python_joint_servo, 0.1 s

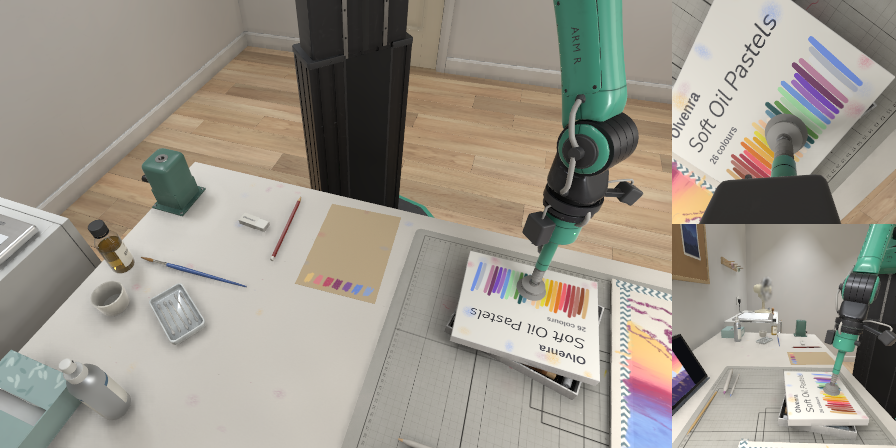R joints -1 95 -10 63 -11 26 108, 592 -13 775, 10 -9 -99, -99 11 -11, 0. Torso joints 893. Camera 817 -423 1365, -63 24 -74, 40 91 -5
arm.servo_j([-0.018, 1.666, -0.169, 1.107, -0.200, 0.448, 1.879])
arm.gripper.move(0.000)
torso.move(0.893)

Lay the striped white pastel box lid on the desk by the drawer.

arm.servo_j([-0.019, 1.667, -0.169, 1.105, -0.209, 0.446, 1.889])
